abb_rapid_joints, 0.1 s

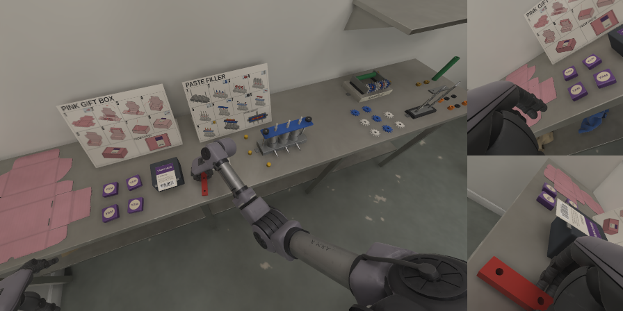R joints 30 -6 72 27 -83 -60, 587 -122 22, 0 0 -100, 45 89 0, 21, tips 15 26 124, 22 62 125, 5 62 125, -11 40 61, -27 37 55. L joints 2 39 134 31 -92 26, 443 359 216, 0 0 -100, -100 0 0, 96, tips 15 12 123, 26 -105 124, 5 -106 125, -16 -106 122, -40 -102 103. Torso joints 526. Base. Head -34 58. Camera 217 -39 775, 44 -30 -85, -56 -83 0
T_ROB_R: MoveAbsJ [29.8,-6.5,71.7,26.6,-82.8,-59.9], vmax, fine, tool0;
T_ROB_R: g_MoveTo 20.6;
T_ROB_R: Set_thumb [14.8,26.3,124.1];
T_ROB_R: Set_index [21.8,61.8,125.4];
T_ROB_R: Set_middle [5.0,62.0,125.1];
T_ROB_R: Set_ring [-11.4,40.1,61.4];
T_ROB_R: Set_little [-27.1,37.3,55.4];
T_ROB_L: MoveAbsJ [2.3,39.3,134.5,31.4,-92.3,26.3], vmax, fine, tool0;
T_ROB_L: g_MoveTo 96.0;
T_ROB_L: Set_thumb [15.0,12.0,123.1];
T_ROB_L: Set_index [25.9,-105.4,124.4];
T_ROB_L: Set_middle [5.0,-106.2,125.3];
T_ROB_L: Set_ring [-16.1,-106.3,121.7];
T_ROB_L: Set_little [-39.7,-102.0,103.2];
Set_torso [526.4];
Set_base [0.0,0.0,0.0];
Set_head [-33.9,57.9];

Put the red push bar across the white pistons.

T_ROB_R: MoveAbsJ [29.9,-6.7,75.1,26.2,-85.9,-58.2], vmax, fine, tool0;
T_ROB_R: g_MoveTo 6.0;
T_ROB_R: Set_thumb [17.0,48.5,117.3];
T_ROB_R: Set_index [20.8,51.1,121.6];
T_ROB_R: Set_middle [5.0,51.2,120.3];
T_ROB_R: Set_ring [-11.4,40.1,58.4];
T_ROB_R: Set_little [-27.0,37.3,53.4];
Set_base [0.0,0.1,0.0];
